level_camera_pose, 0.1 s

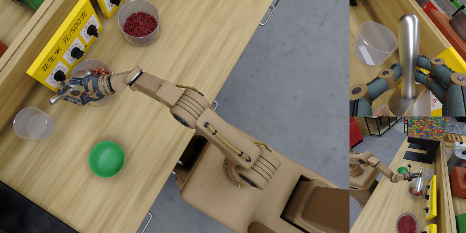R -325 810 224, -96 25 -13, -26 -61 75, 10, tips 0 -12 120, 10 15 122, -10 11 121. Camera 1842, 0 98 19, 100 0 0
R419702306404525487474439575010t500500500i500500500m500500500

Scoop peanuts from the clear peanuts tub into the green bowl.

R417704302407536489467432565000t500522488i500477489m500482491
